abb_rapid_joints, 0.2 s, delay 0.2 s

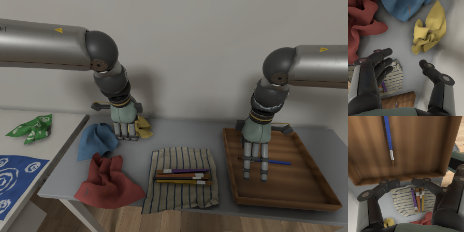R joints 120 35 -120 107 -73 23 -22, 504 -199 92, -6 1 -100, -100 1 6, 22, tips 0 -21 129, 23 102 129, 0 18 130, -23 99 132. L joints 127 36 -121 114 -68 9 -17, 552 190 133, 26 1 -97, 97 -2 26, 60, tips 0 40 145, 23 -38 147, 0 -38 147, -23 -38 147. Torso joints 617. Base. Camera 139 7 552, 75 7 -65, 9 -100 0
T_ROB_R: MoveAbsJ [120.4,35.5,-119.9,107.2,-73.0,23.0,-21.6], vmax, fine, tool0;
T_ROB_R: g_MoveTo 21.8;
T_ROB_R: Set_thumb [0.0,-21.1,128.9];
T_ROB_R: Set_index [23.0,102.2,129.5];
T_ROB_R: Set_middle [0.0,18.4,130.5];
T_ROB_R: Set_ring [-23.0,99.4,132.0];
T_ROB_L: MoveAbsJ [127.3,36.4,-121.0,113.5,-67.5,9.1,-16.9], vmax, fine, tool0;
T_ROB_L: g_MoveTo 59.7;
T_ROB_L: Set_thumb [0.0,39.5,144.9];
T_ROB_L: Set_index [23.0,-37.7,146.7];
T_ROB_L: Set_middle [0.0,-37.9,146.6];
T_ROB_L: Set_ring [-23.0,-37.8,147.1];
Set_torso [616.9];
Set_base [0.0,0.0,0.0];

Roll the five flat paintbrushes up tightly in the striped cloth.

T_ROB_R: MoveAbsJ [122.0,41.2,-125.4,102.7,-73.8,22.7,-33.0], vmax, fine, tool0;
T_ROB_R: g_MoveTo 21.6;
T_ROB_R: Set_thumb [0.0,-20.9,128.8];
T_ROB_R: Set_index [23.0,102.8,129.5];
T_ROB_R: Set_middle [0.0,17.9,130.6];
T_ROB_R: Set_ring [-23.0,103.3,128.3];
T_ROB_L: MoveAbsJ [127.4,36.4,-120.9,113.5,-67.6,9.3,-16.9], vmax, fine, tool0;
T_ROB_L: g_MoveTo 60.1;
T_ROB_L: Set_thumb [0.0,39.9,145.0];
T_ROB_L: Set_index [23.0,-37.4,146.7];
T_ROB_L: Set_middle [0.0,-38.3,146.6];
T_ROB_L: Set_ring [-23.0,-38.2,147.1];
Set_torso [615.6];
